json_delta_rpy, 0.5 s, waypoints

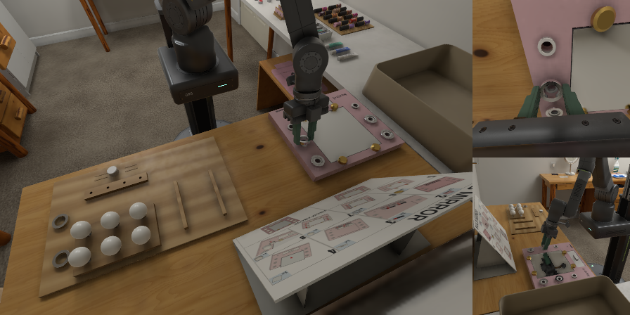R 521 193 52, 27 0 -96, -1 100 0, 36. Base. Camera 858 -136 553, -56 19 -81, 36 93 -3

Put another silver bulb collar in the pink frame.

{"arm": {"position": {"x": 4.8, "y": -0.8, "z": -7.5}, "rotation": {"roll": -0.4, "pitch": 2.1, "yaw": 0.1}, "grip": 0.24}, "base": {"forward": 0.1, "left": -0.2, "turn_left": 0.0}}
